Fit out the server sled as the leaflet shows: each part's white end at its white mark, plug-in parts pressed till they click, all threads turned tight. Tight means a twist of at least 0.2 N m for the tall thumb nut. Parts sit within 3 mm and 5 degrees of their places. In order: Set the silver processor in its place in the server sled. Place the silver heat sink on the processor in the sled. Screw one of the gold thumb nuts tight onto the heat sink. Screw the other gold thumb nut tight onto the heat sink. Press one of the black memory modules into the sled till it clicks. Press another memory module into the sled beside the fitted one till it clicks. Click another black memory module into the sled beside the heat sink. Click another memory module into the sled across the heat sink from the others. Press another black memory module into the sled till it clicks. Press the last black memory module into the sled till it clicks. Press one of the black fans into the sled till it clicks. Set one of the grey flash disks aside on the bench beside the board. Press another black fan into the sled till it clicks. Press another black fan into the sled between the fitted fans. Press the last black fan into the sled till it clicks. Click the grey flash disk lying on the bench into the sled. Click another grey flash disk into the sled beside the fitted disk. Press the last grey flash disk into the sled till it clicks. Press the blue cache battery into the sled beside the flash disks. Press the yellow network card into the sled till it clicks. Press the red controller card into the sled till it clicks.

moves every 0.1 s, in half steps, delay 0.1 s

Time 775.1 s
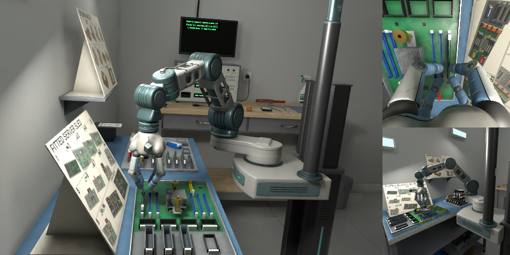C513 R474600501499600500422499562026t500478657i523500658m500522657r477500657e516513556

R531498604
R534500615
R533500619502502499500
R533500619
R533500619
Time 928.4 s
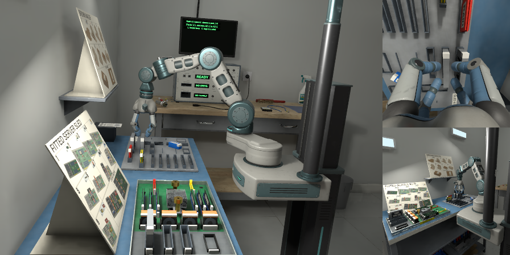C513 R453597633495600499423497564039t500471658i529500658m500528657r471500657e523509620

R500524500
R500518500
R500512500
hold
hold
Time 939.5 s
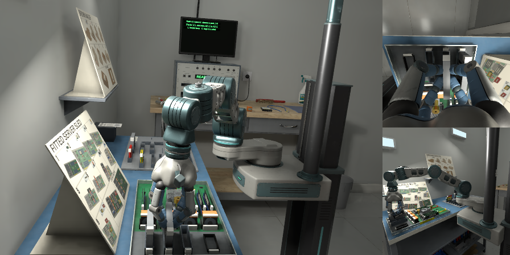C513 R494600440495600498422497562018t500481656i519500657m500519654r482500654e523531507

R498526509
R497518509
R497514509
hold
hold
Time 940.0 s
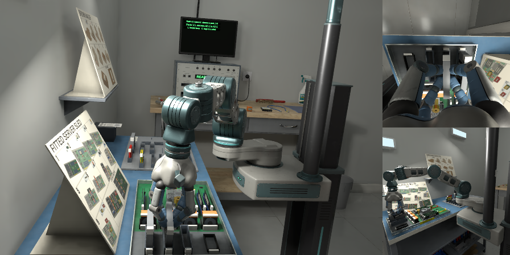C513 R494600440495600499422496562019t500481656i519500657m500519654r482500654e524530507

R498516507
hold
R498514507
R498502507
R498490507
R497480505
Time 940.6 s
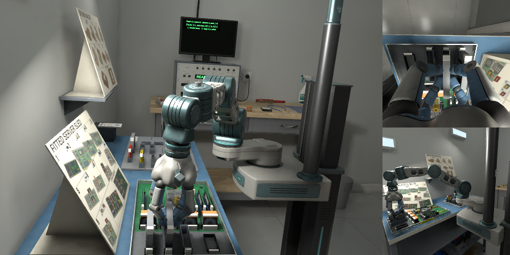C513 R494599440495600499422497562019t500481656i519500656m500519655r481500654e523529508

R498472501
R499476498
R500484500
hold
hold
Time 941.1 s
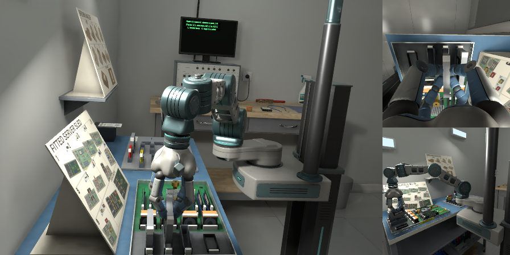C513 R494594441496600498422498562019t500481656i519500656m500519655r481500655e524528509

hold
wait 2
R500504500500502500500
R500508500499502498500i465500475m500464475r535500476
R501510502
R499510502
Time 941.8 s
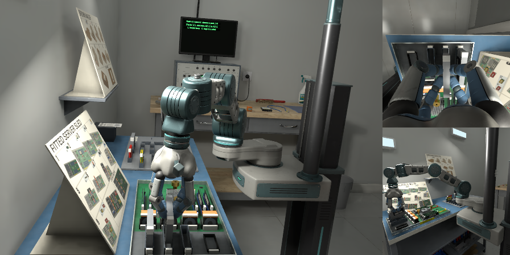C513 R494595441496600498422498563019t500481656i519500656m500519655r481500655e523529509

R500512500
R500516500
R500518500
R500520500
R501524502
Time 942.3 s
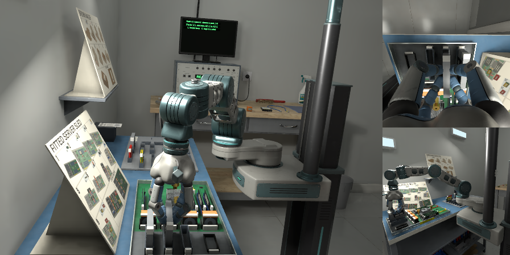C513 R494599441496600498422498563019t500481656i519500656m500519655r481500655e522530509

R499532504
R499538504i464500474m500465476r534500477e492520502
R498544507
R498542509
hold
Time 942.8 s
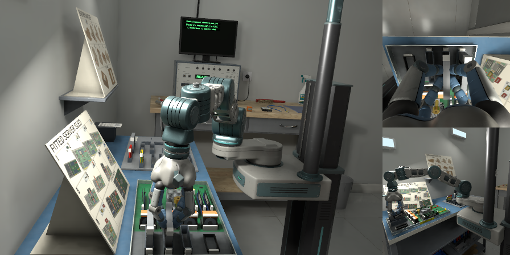C513 R494600440495600498422498563018t500481656i519500657m500519654r482500654e522532508

R498534509
R497524509
R497518509
R497514509
hold
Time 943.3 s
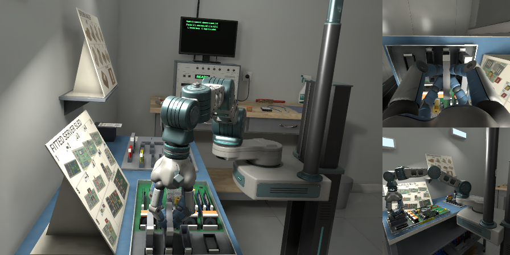C513 R494600440496600499422497563019t500481656i519500657m500519654r482500654e523531507

R498514509
hold
hold
R498506507
R498496507
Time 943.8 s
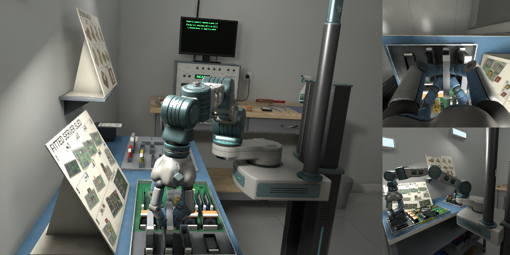C513 R494600440496600499422498563019t500481656i519500656m500519655r482500654e523531508

R498490507
R497484505
R498484501
R499488498
R500494500
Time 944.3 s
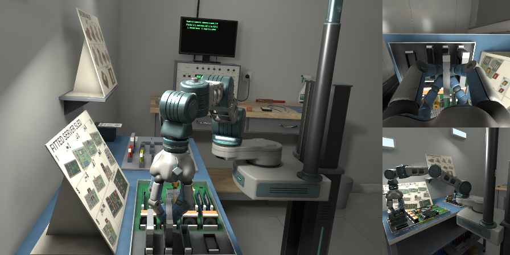C513 R494597441496600498422498563019t500481656i519500656m500519655r481500655e522530509

hold
hold
hold
R500498500496500501500
R500496500492500500500
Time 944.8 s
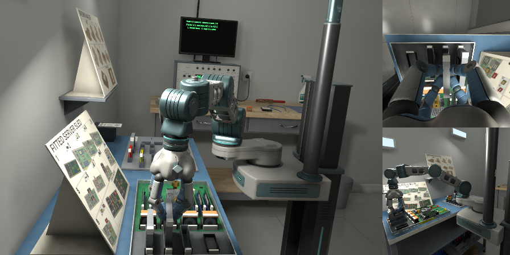C513 R494596441496600498422499563019t500481656i519500656m500519655r481500655e522529510

R500494500485500500500
R500496500481500499500
R501498502483500499500
R501498502485500498500
hold
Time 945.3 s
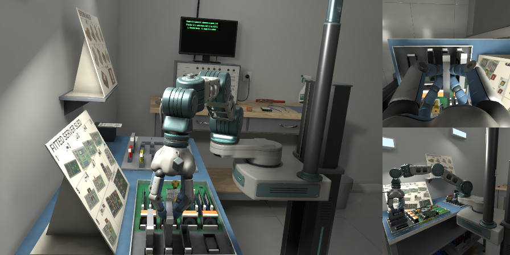C513 R494596441496599485422507563019t500481656i519500656m500519655r481500655e520526519

hold
R502500499
hold
hold
R501502502
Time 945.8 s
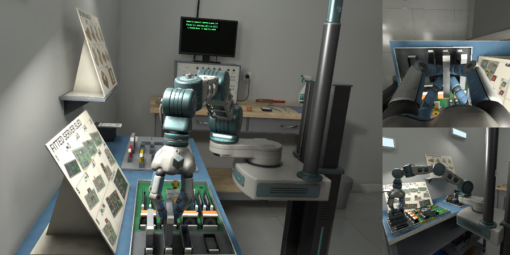C513 R494596440497598482422509563019t500481656i519500656m500519655r481500655e520526520

R501504502498500501500i465500475m500464475r535500476
R499508502
R498510501
R500514500e498512501
R502516499
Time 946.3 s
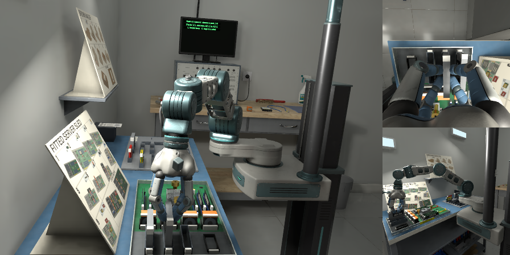C513 R494598440497598482422509562019t500481656i519500656m500519655r481500655e520527521

R500518500
R500520500
R500522500
R498522501
R501524502
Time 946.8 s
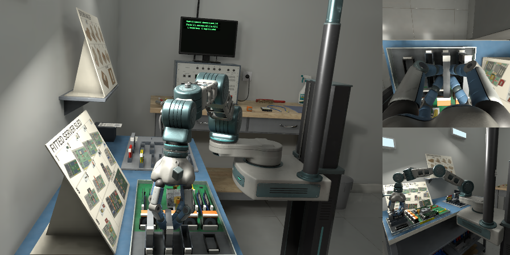C513 R494602440496598481422509562019t500481656i519500656m500519655r481500655e519529520

R501532502
R501534502i464500474m500465476r534500477
R500532500
R500524500
R500514500
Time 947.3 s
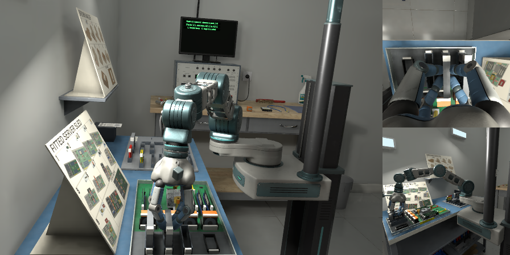C513 R494603440496598480422509562019t500482655i519500656m500519655r482500654e519529520

R500508500
R500504500
R500502500
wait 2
Rt500512494i480500489m500481490r518500490
Rt500499500i499500500m500500499r499500500
Rt500498500i502500500m500502500r498500500
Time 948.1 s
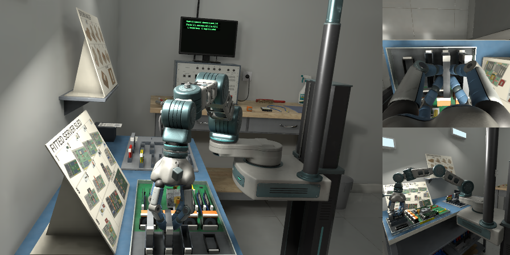C513 R494603440497598481422509563022t500480656i521500657m500521656r480500655e519529520

R500504500t500496500i504500500m500504500r496500500
Rt500493501i508500500m500507501r492500501
Rt500491501i509500500m500509501r490500502
Rt500493501i508500500m500508501r491500502
Ri503500500m500505501r497500501
R499494502t500499501m500504502
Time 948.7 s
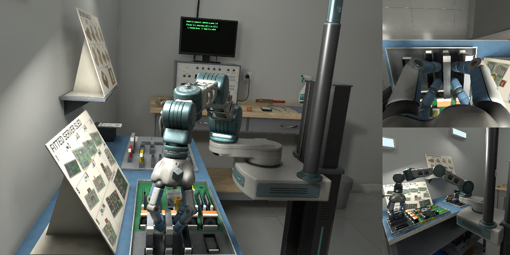C513 R494603440497598482422509562039t500470657i531500657m500528656r470500657e520529520

R499484502m500504502r501500501
R498468501
R500450500m500501501
R498446509m500499500
R496458522
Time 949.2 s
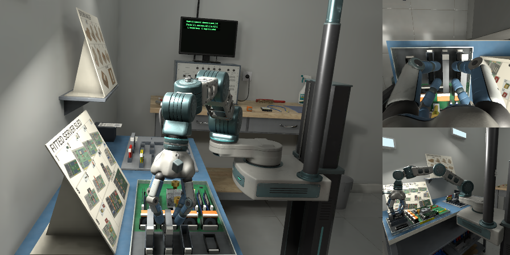C513 R494595441496598481422509563043t500469658i530500657m500532658r470500658e520525521

R488476543
R484490565
R478498588e496476578
R473500606e496478591
R470500617
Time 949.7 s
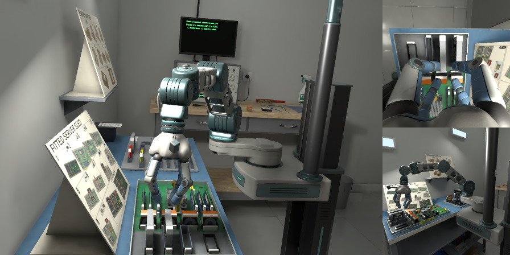C513 R489591457496598481422509562043t500469658i530500657m500531658r470500658e519519539

R469498622502500499500
R470498624
R469500622504500499500
R467500622506500498500
R469500622508500498500
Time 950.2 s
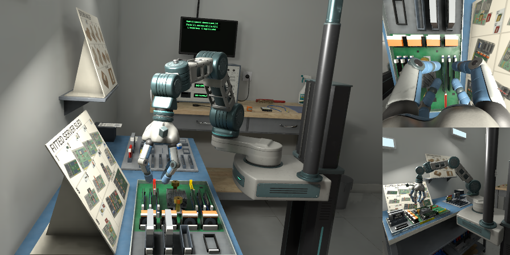C513 R481590490496598482422508563043t500470658i530500657m500531658r470500658e521511563

R469500622508502498500
R469498622510502497500
R467498622510500497500e507494560
R467500622510500497500e506498557
R469500622510500497500e507496552
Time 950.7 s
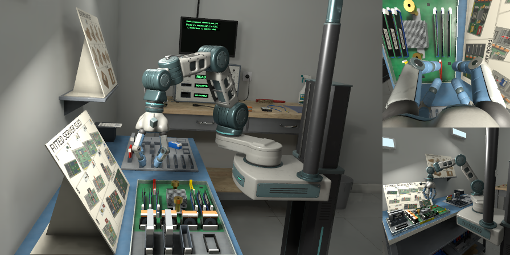C513 R472590523498599489423505563043t500470658i530500657m500531658r470500658e523508581

R469500620510500497500
R467500620510502499500
R468500624508502500500
R469500622506500498500
R469500622506500498500
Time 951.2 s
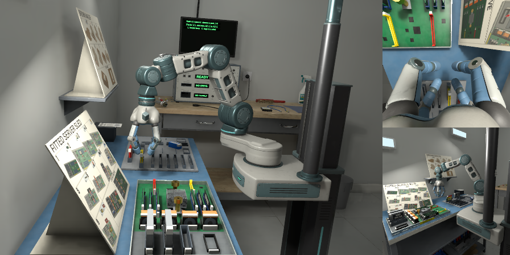C513 R464590553499600496423502564043t500470658i530500657m500531658r470500658e524506591

R469500622506500498500
R469500622
R467500622504502501500e494514542
R467500622
R469500622
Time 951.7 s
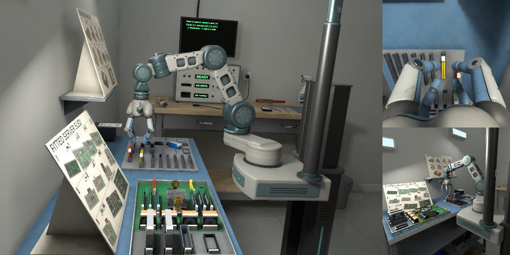C513 R455590589500600500423500564043t500470658i530500657m500531658r470500658e523508605

R467500622
R469500620
R470500615
R474506604
R478516586
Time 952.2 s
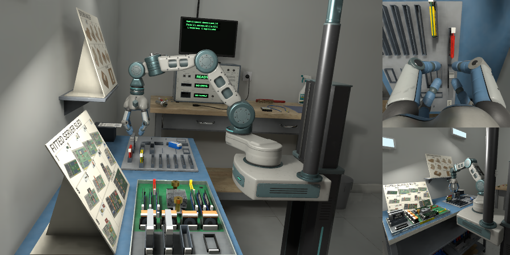C513 R446590621500600500424500564043t500470658i530500657m500531658r470500658e516513616

R483524563e481528528
R489526539
R496520520
R498508507
hold
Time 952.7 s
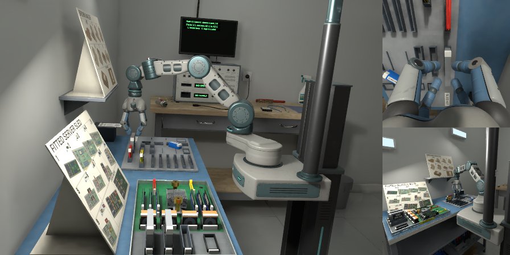C513 R443596634500600500423500564043t500470658i530500657m500531658r470500658e513518621

hold
hold
R497504497500498500500
R497508497
R497512497
R498514499
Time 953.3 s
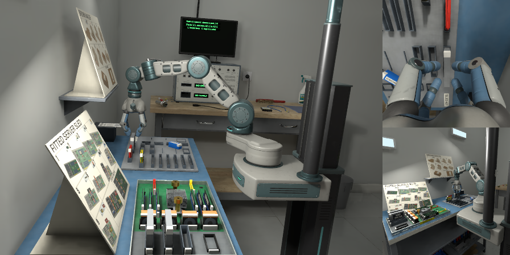C513 R442597633500600500423500564043t500470658i530500657m500531658r470500658e512518621

R498518499
R500518500
R500514500
R500508500
hold
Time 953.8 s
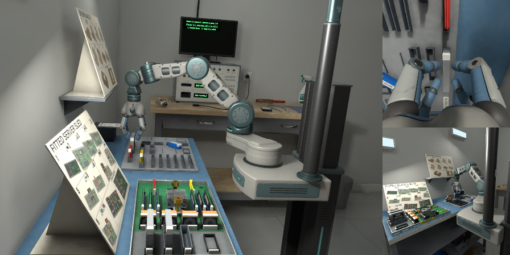C513 R442601633500600500423500564043t500470658i530500657m500531658r470500658e511519621

hold
hold
Rt500506500i496500501m500493500r506500500
hold
Rt500506499i496500500m500493499r506500499
Rt500506500i494500500m500493500r506500500
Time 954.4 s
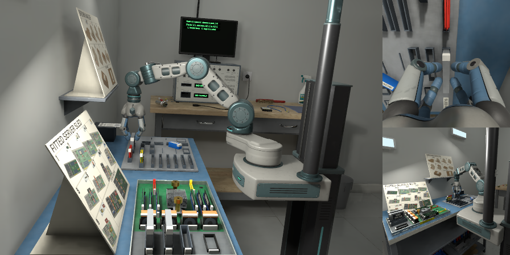C513 R442601633500600500423500564030t500475658i527500658m500525658r476500658e511519621

Rt500505500i494500500m500494500r505500500
Rt500505500i495500500m500499500r505500500
Rt500502499i499500499m500497498r502500499
Rt500511494i484500492m500482491r516500492
Rt500520488i470500482m500467480r530500481
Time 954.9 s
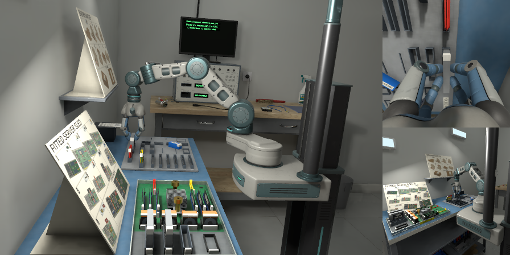C513 R442601633500600500423500564023t500480657i522500657m500521658r479500658e511519621

Rt500527483i461500473m500459471r539500472
Rt500525485i463500474m500460472
Ri464500475r537500474
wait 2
R502488499
R502474499
R502452499
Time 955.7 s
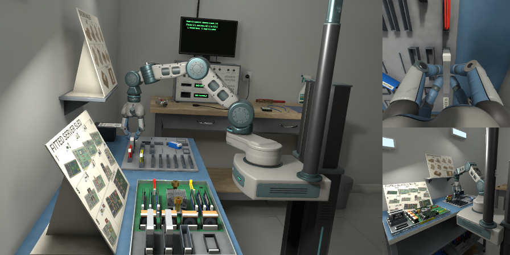C513 R442600633500600500423500564019t500482656i520500656m500520657r481500656e512519621

R501434496
R504428484
R509436468
R517456445
R525474424
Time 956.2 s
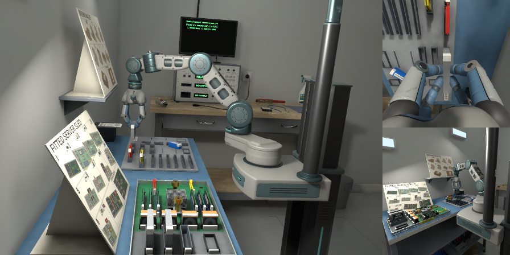C513 R443584628500600500423499564019t500482656i520500656m500520657r481500656e516513617

R532488403
R536496389e533480465
R538500380
R539500380498500499500
R539500378
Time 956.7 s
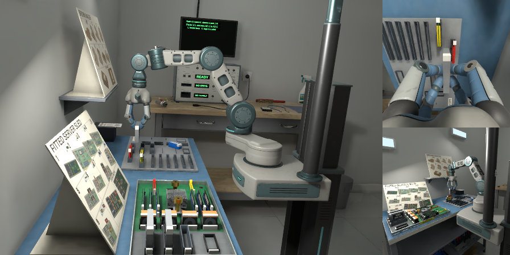C513 R453582601500600501423499564019t500482656i520500656m500520657r481500656e525506607

R539498380
R539498378
R539500378
R539500378
R539498380500498500500
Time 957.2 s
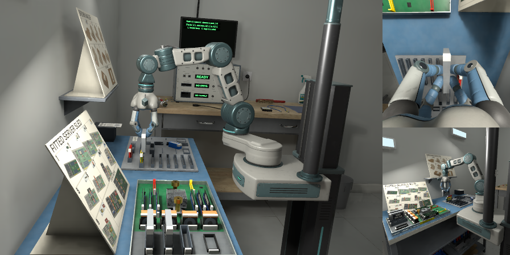C513 R464582568500600500423500564019t500482656i520500656m500520657r481500656e528503596

R539498380e497506455
R539500378
R539500380
R539498380
R539500380
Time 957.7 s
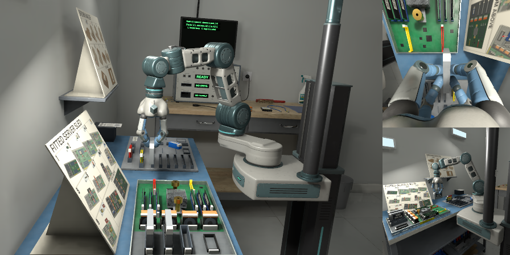C513 R475582535500600501423500563019t500482656i520500656m500520657r481500656e527505581

R538500380
R537500378
R539500378
R539498380e489524422
R539498380i464501475m500461472r537501474e490530415
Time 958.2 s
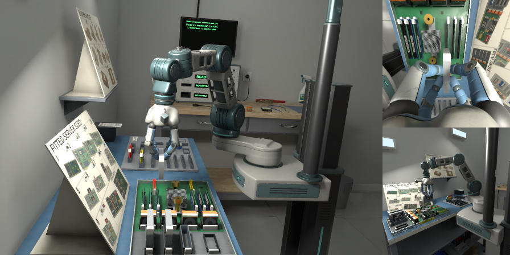C513 R485582503500600501423500563019t500482656i520500656m500520657r481500656e523509561

R539500380
R539500378
R539500378498498501500t500523487i464501475r537501474
R540502382i464501475r537501474
R539512384i464501475r537501474
